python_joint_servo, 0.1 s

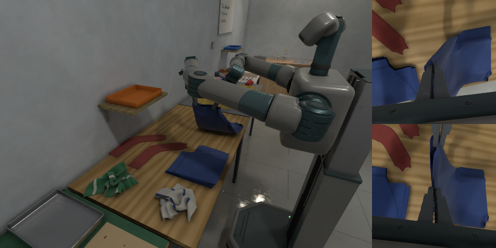R joints 96 37 -87 139 -107 101 103, 509 -162 1009, 43 -9 -90, -9 -99 6, 4. L joints 95 -9 -87 56 100 -93 -118, 640 -168 1007, -9 -8 -99, -5 -100 8, 4. Torso joints 682. Base. Camera 193 889 1479, 38 -79 -48, -90 -43 -1
right.servo_j([1.673, 0.647, -1.526, 2.421, -1.863, 1.762, 1.804])
right.gripper.move(0.004)
left.servo_j([1.665, -0.149, -1.522, 0.984, 1.740, -1.617, -2.051])
left.gripper.move(0.004)
torso.move(0.682)
base.move(0.000, 0.000, 0.000)

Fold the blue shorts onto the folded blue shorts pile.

right.servo_j([1.681, 0.646, -1.524, 2.420, -1.852, 1.762, 1.804])
right.gripper.move(0.002)
left.servo_j([1.669, -0.147, -1.520, 0.987, 1.743, -1.619, -2.049])
left.gripper.move(0.000)
torso.move(0.709)
